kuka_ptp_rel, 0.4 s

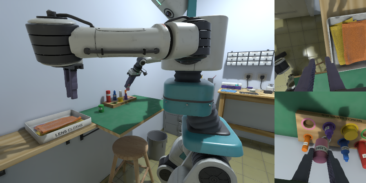R joints 102 80 -109 119 56 -65 66, 507 -422 145, 55 -18 -82, 31 95 0, 32. L joints 86 38 -72 91 85 -102 -57, 514 193 202, 7 -3 -100, 94 -32 7, 25. Torso joints 326. Base. Camera 71 628 336, 31 -93 -21, -95 -31 -1

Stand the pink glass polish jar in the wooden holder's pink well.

R: PTP_REL {A1 -4.58, A2 3.03, A3 -1.48, A4 -3.67, A5 -3.80, A6 5.62, A7 0.36}
R: GRIP(28.6)
